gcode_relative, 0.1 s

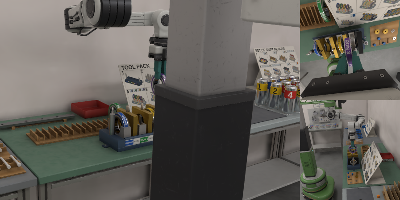R 568 -384 258, 0 0 -100, 0 -100 0, 18. Base. Camera -712 606 584, 78 -57 -26, -58 -81 5

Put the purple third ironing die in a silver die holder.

G91 G1 X-2.0 Y-4.0 Z-14.4 A0.0 B0.0 C0.0 S0.0
